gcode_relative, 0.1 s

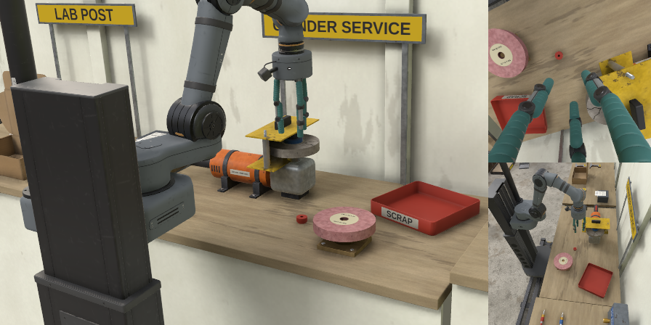R 524 -122 249, 1 0 -100, -36 93 0, 56. Camera -927 -972 753, 77 54 -33, 55 -83 -6

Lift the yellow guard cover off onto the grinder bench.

G91 G1 X17.6 Y15.5 Z3.4 A0.0 B-0.3 C-3.2 S56.0
